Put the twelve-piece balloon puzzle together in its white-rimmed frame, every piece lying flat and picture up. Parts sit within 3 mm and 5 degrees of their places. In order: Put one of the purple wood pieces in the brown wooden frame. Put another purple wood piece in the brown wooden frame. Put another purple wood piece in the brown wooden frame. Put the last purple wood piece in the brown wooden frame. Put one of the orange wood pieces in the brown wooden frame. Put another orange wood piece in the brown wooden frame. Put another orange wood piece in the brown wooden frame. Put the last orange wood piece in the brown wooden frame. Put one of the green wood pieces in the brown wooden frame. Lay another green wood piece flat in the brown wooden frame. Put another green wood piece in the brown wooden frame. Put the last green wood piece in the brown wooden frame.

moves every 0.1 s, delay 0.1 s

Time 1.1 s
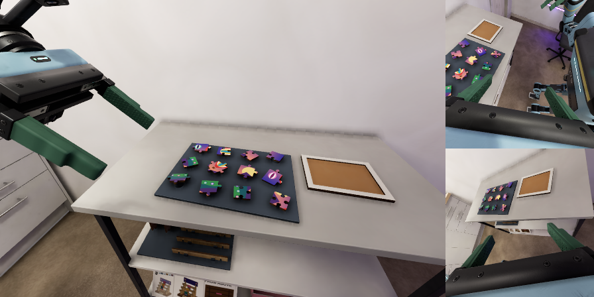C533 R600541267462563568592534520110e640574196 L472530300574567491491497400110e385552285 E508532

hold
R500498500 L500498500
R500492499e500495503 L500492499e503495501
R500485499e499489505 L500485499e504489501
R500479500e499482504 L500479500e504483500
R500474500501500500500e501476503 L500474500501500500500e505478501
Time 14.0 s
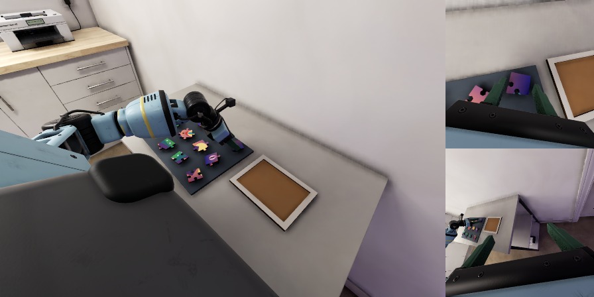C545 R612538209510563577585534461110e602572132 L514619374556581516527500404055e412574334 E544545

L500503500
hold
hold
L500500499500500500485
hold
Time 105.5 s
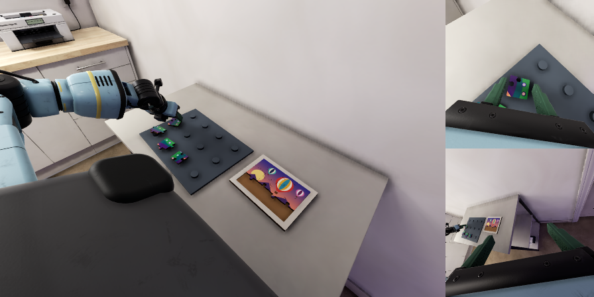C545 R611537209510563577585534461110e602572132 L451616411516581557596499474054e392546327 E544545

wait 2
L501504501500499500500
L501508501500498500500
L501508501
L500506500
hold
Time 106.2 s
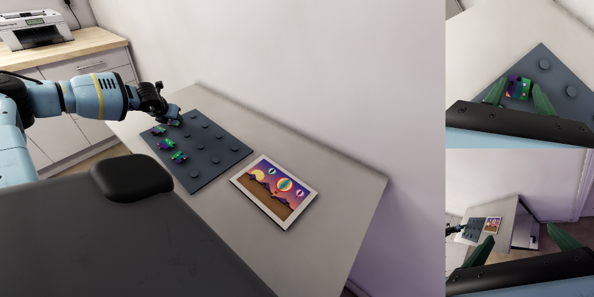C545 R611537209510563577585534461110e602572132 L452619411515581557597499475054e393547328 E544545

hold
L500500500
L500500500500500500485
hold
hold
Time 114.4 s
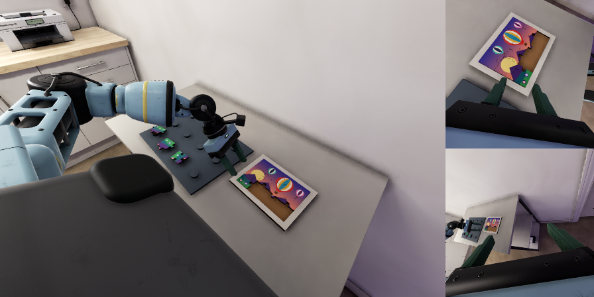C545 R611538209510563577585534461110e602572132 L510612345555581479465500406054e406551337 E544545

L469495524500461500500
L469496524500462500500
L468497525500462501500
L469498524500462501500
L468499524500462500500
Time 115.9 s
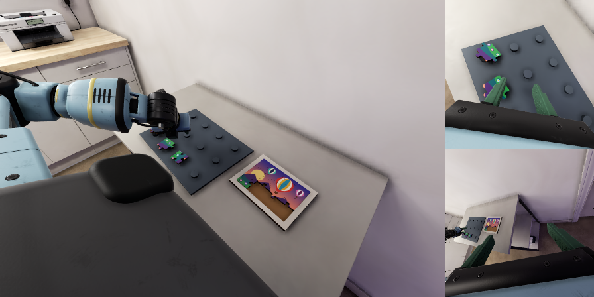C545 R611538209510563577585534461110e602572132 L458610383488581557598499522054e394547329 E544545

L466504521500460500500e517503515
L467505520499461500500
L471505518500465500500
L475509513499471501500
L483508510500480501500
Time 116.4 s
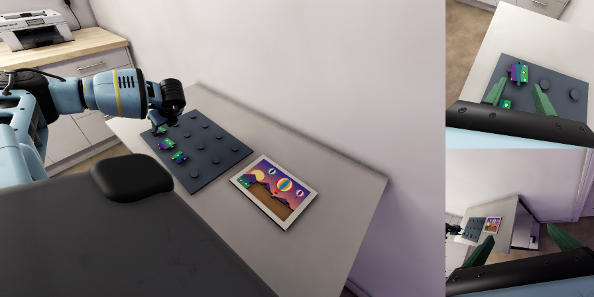C545 R612538209510563577585534461110e602572132 L440613394454582535560500580054e403549335 E544545

L490508506500488500500
L495506502500495500500
L498504501
hold
L501501500
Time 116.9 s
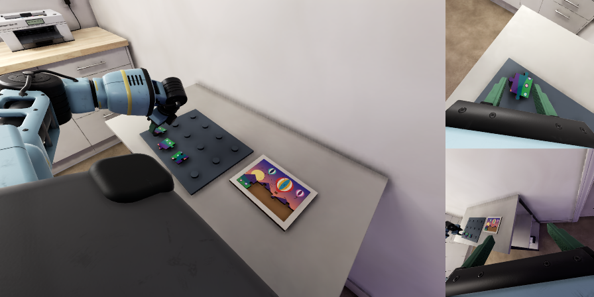C545 R612538209510563577585534461110e602572132 L436616397449582527546500589054e405550336 E544545

L501501500
hold
hold
L500500502493502504497
L501499503487505508500
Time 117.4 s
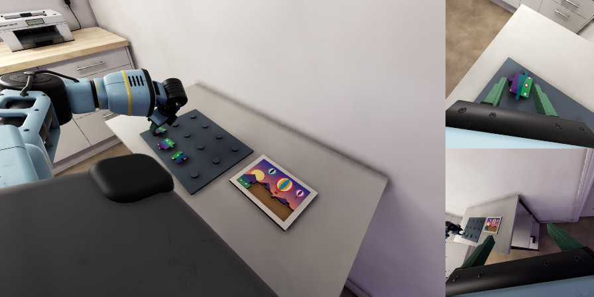C545 R612538209510563577585534461110e602572132 L436616397447581524548505588051e407551337 E544545

L502499504484507510500
L501500504485506509500
L500501503491504506500e515500507
hold
L500501500
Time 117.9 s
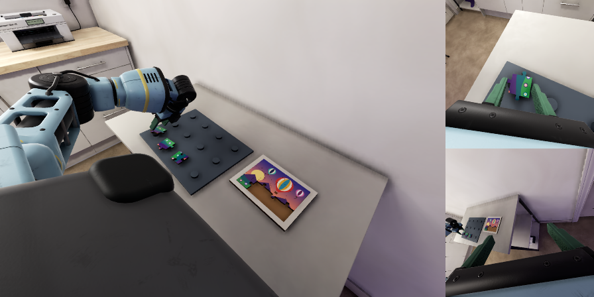C545 R612538209510563577585534461110e602572132 L437616399438578513553528580051e415552341 E544545

hold
L500501500
hold
hold
L500500500500503499503
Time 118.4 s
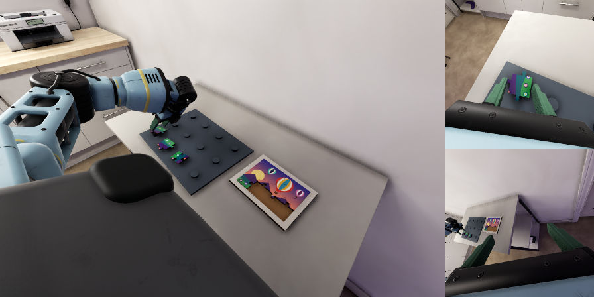C545 R612538209510563577585534461110e602572132 L437617398439578514553528580051e415552341 E544545

L500500501500507498500
L500500502500514496500
L500500503500521494500
L501500504500528493500
L502500504499533492500
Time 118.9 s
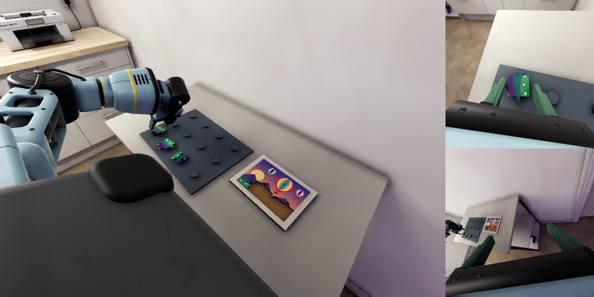C545 R612538209510563577585534461110e602572132 L437617400453582531578523559054e405550336 E544545

L502500504497535491500
L502500504496536491500
L502500504495535492500
L502500504494535493500
L502500504493535494500
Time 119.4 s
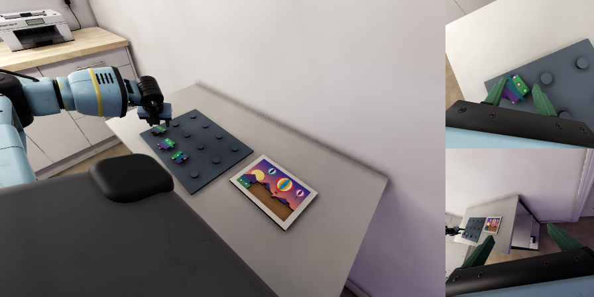C545 R612538209510563577585534461110e602572132 L438617402495591542599510489054e390546326 E544545

L502500503493533495500
L502500502493530496500
L501501502494526497500
L501500501495518498500
L501500501497511499500
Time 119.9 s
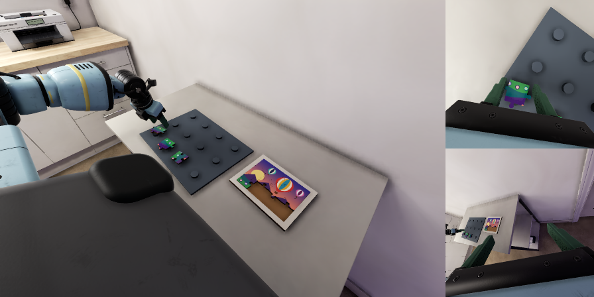C545 R612538209510563577585534461110e602572132 L439617403517594528584501446054e389545324 E544545

L501501500499506500500
L500502500
L500502499
L500502500
hold
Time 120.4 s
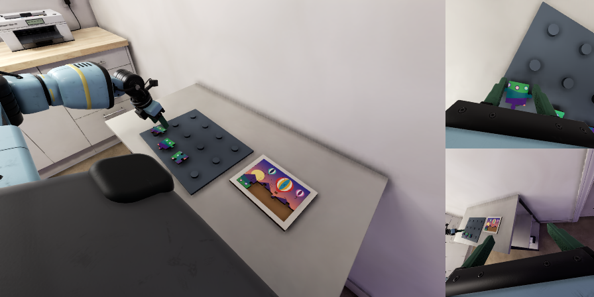C545 R612538209510563577585534461110e602572132 L439618403518595527582501443054e389545325 E544545

hold
hold
L500504500
L500508500
L500508500
L499506500
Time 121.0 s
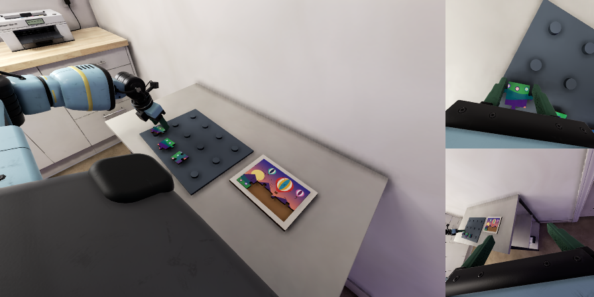C545 R612538209510563577585534461110e602572132 L439621403518595527582501443054e390545325 E544545

hold
L500501500
L500500500500500500485
hold
L500500500
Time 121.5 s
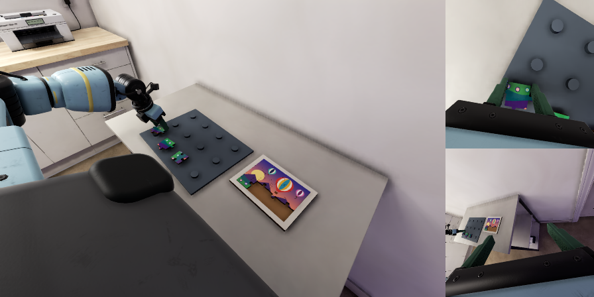C545 R612538209510563577585534461110e602572132 L439621403518595527582501443046e390545325 E544545

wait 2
L500497500
L500494500500500500490
L500490500
L500488500
L500492500
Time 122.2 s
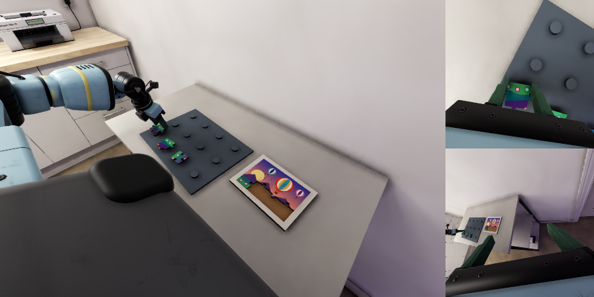C545 R612538209510563577585534461110e602572132 L439618403518595527582501443046e389545325 E544545

hold
hold
L503496498500503500500
L507492494500507500500
L515490488501515499500
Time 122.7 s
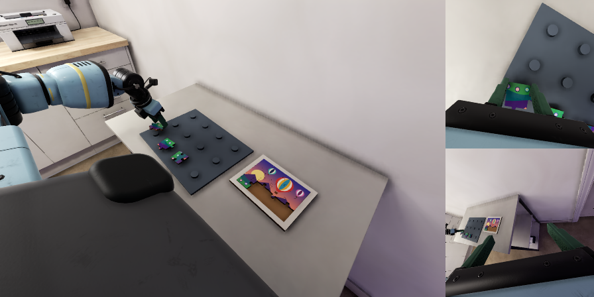C545 R612538209510563577585534461110e602572132 L440615402519595526579501439046e389544324 E544545

L523491482501523499500
L529492475501530498500
L534494470501536498500
L536496469501538497500
L536497468500539497500
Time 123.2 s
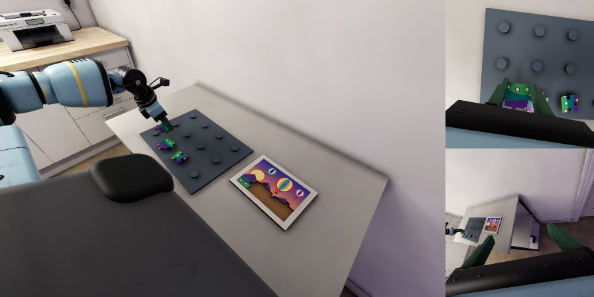C545 R612538209510563577585534461110e602572132 L456611388534593513533501406046e388544323 E544545

L535498468500539497500
L535498468499539497500
L535499468499538497500
L534500468499538497500
L534500468498539497500
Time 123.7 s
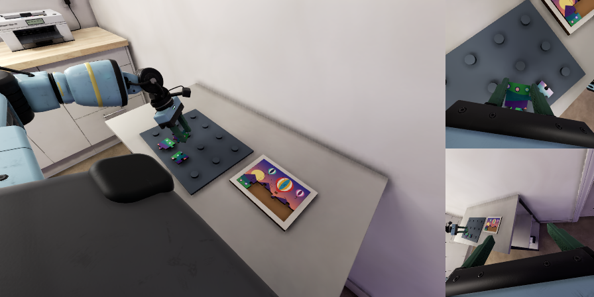C545 R612538209510563577585534461110e602572132 L473610372539591487468500405046e395547330 E544545

L534500469498539498500
L533501469498538498500e534506522
L532501469498538498500
L532500470498538498500
L532502469497538499500
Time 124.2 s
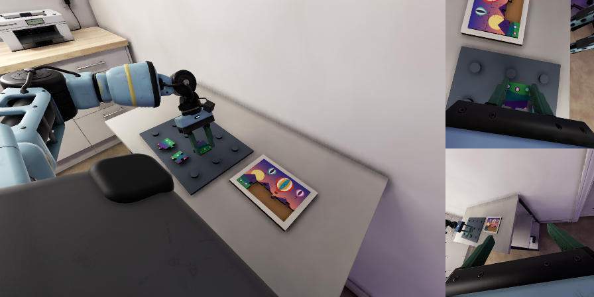C545 R612538209510563577585534461110e602572132 L491610354523589460413500452046e414551341 E544545

L532502470497538500500
L532503471497538500500
L532504472497538500500
L532504471497539500500e559506506
L533505471497539501500e563503502
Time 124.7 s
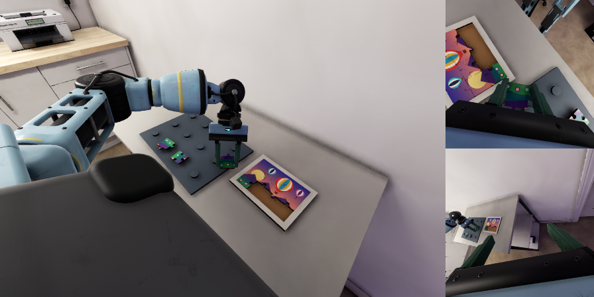C545 R612538209510563577585534461110e602572132 L509612338488586450403500523046e443556347 E544545

L532507473498537501500
L528509477499532501500
L523509481499526501500e545501491
L514510487499518501500e531497493
L508509493500510500500e517497496
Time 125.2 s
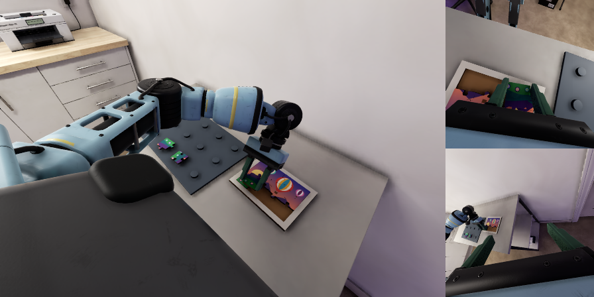C545 R612538209510563577585534461110e602572132 L523616325459584463433500574046e470557344 E544545

L503506498e507499498
L501503500
L500502500
hold
L500501500
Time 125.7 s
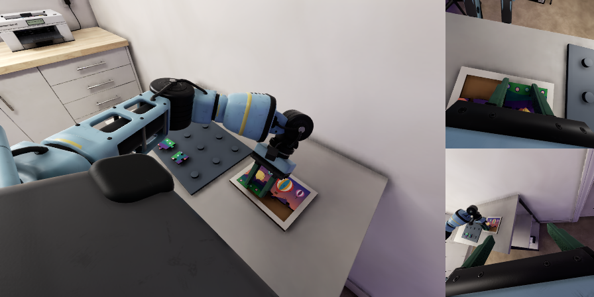C545 R612538209510563577585534461110e602572132 L525619324457584466437500578046e472557343 E544545

hold
L500500500
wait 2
L500502500
L500504500
L500504500
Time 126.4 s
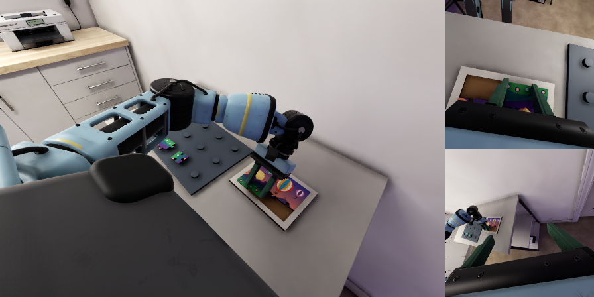C545 R612538209510563577585534461110e602572132 L525620324457584466437500578046e472558343 E544545

L500502500
L500503500
L500504500
hold
hold
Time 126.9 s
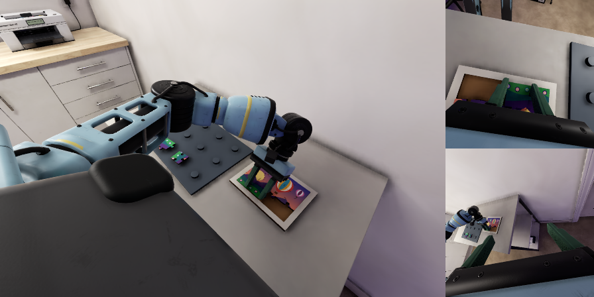C545 R612538209510563577585534461110e602572132 L525621324457584466437500578046e472559343 E544545

hold
L500500500500501500510
L500500500500501500505
hold
hold
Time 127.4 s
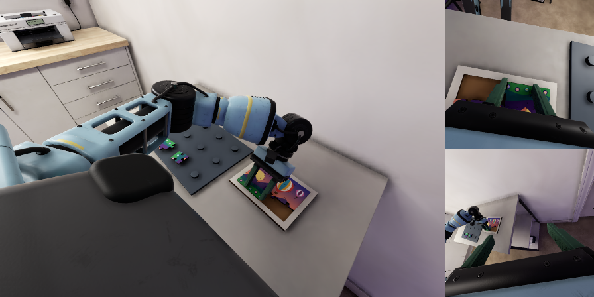C545 R612538209510563577585534461110e602572132 L525621324457584466438500578051e473559343 E544545

L500498500
L500494500
L502493502500499500467
L507496505
L508500505499500500500
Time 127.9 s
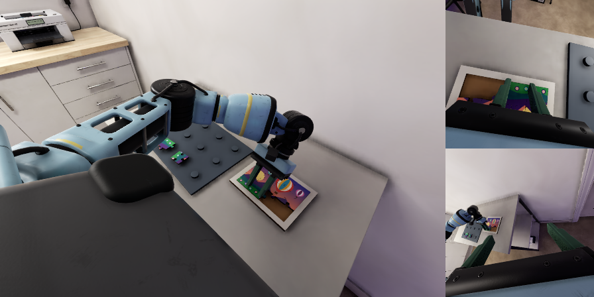C545 R612538209510563577585534461110e602572132 L527619325457584466437500578018e474558343 E544545

L504503502
L500506501
L500507501
L500505500
hold
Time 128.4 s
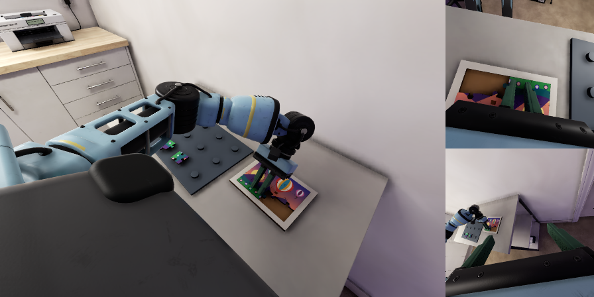C545 R612538209510563577585534461110e602572132 L527622326457583465437500578018e475559342 E544545

hold
L502493502500500500536
L504486503
L504489502
hold
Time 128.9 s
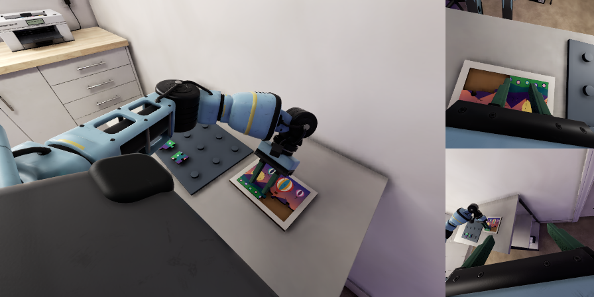C545 R612538209510563577585534461110e602572132 L528618327457584465437500578053e476557342 E544545

L500500500
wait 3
L499496501500497500500
L497493502500493500500
L494492505500485500500
L491493507500477501500
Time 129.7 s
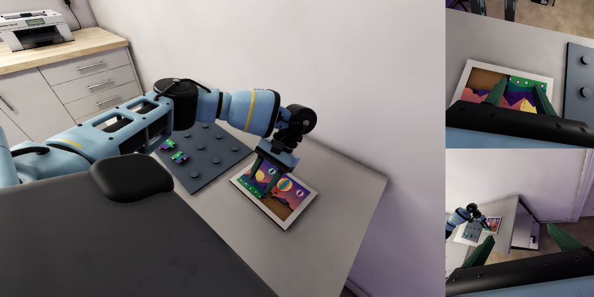C545 R612538209510563577585534461110e602572132 L527615328462584461428500570054e472556343 E544545

L489493510500469500500
L487494511500464500500e456496509
L486495511500462500500e453495507
L487495511500462500500e451496504
L487496512500462500500e451496501
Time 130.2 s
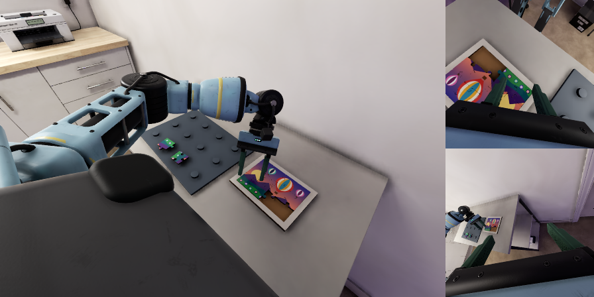C545 R612538209510563577585534461110e602572132 L521613333490584446402500518054e449555347 E544545

L486497512500462500500
L486496512500462500500
L485498512500462500500
L485498512500462500500
L485498512499462500500
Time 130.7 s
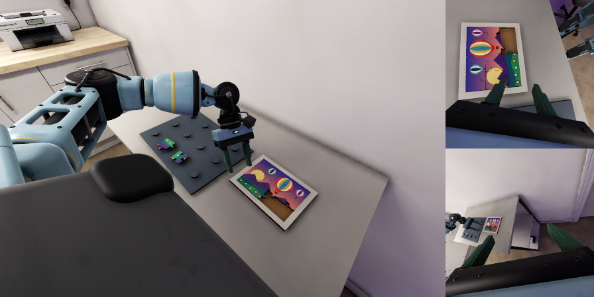C545 R612538209510563577585534461110e602572132 L513611339528584453415500448054e422552344 E544545

L485498512500461500500
L485499512500461500500
L484499511500462500500
L484499511500462500500
L484499511500463500500
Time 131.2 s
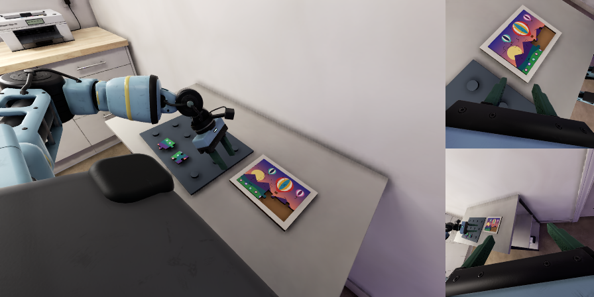C545 R612538209510563577585534461110e602572132 L504610346553584488478500402054e401549334 E544545

L484499511500464500500
L483500510500465500500
L483500510500465500500
L483500510500464500500
L482500509500463500500
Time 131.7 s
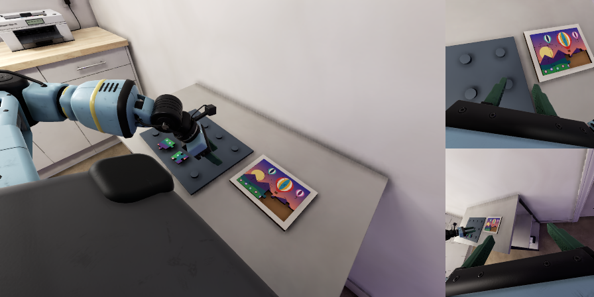C545 R612538209510563577585534461110e602572132 L496610352551584520537500407054e393547328 E544545

L481500509500463500500
L480500509500462500500
L480501508500461500500
L480501508500461500500
L479501507500461500500e516504513
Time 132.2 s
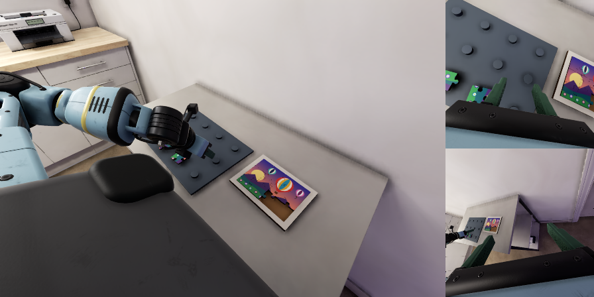C545 R612538209510563577585534461110e602572132 L485610356525584549589500454054e396548331 E544545

L478502506500461500500e517503513
L478502506500462500500e519504512
L478504504499461501500e520504513
L478504504499461501500
L479504503500462500500
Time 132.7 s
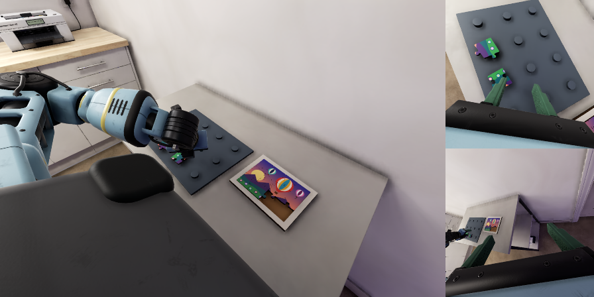C545 R612538209510563577585534461110e602572132 L472611360483584552595499532054e406550337 E544545

L480505502500465500500
L483506501500470501500
L488507500500477501500
L492508500500485500500
L496507500500493500500
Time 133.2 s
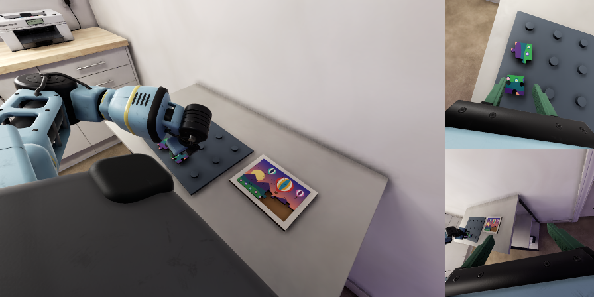C545 R612538209510563577585534461110e602572132 L464614360460583538569499572054e410552339 E544545

L499504500500498500500
L500502500
L500502501
hold
hold
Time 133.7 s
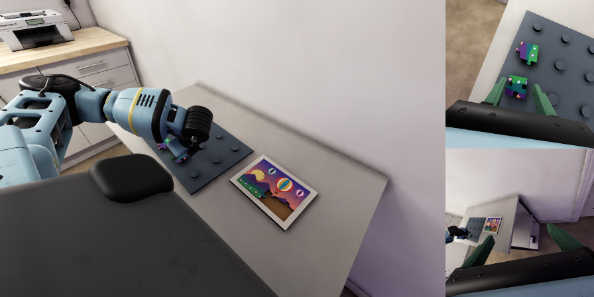C545 R612538209510563577585534461110e602572132 L464616361459583537566499575054e411553339 E544545

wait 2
L499502498
L498504496
L499505497
L500505499
L500505500
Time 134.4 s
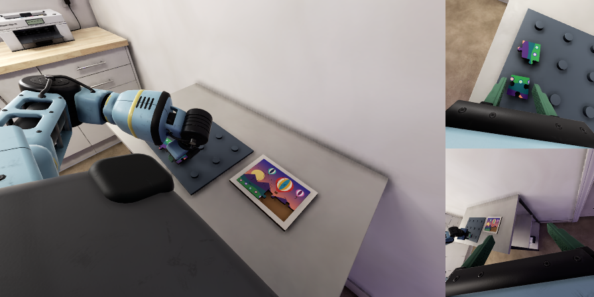C545 R612538209510563577585534461110e602572132 L463618360459583537566499575054e411553339 E544545

L500505500
hold
hold
L500500500500500500483
hold
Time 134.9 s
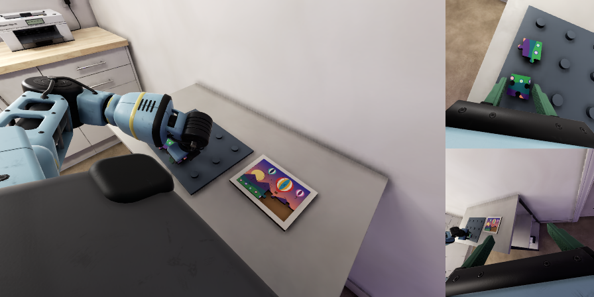C545 R612538209510563577585534461110e602572132 L463619360459583537566499575053e411554339 E544545

hold
hold
hold
L500497500
L500494500500500500490
L500490500
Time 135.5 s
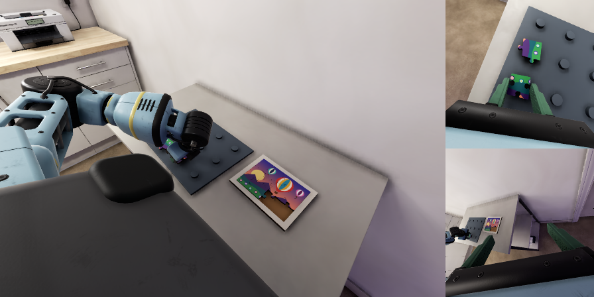C545 R612538209510563577585534461110e602572132 L463618359459583537566499575043e411553339 E544545

L499488500
L500492500
hold
L500500500
hold
hold
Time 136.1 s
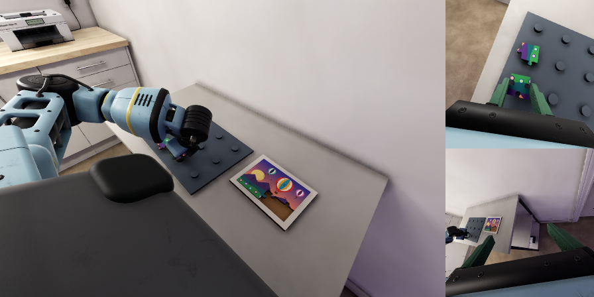C545 R612538209510563577585534461110e602572132 L463615360459583537566499575043e410553339 E544545

hold
L502497500500503500500
L505494500500507500500
L510492500500515500500
L515493499500523500500
L521494499500531500500e495493498
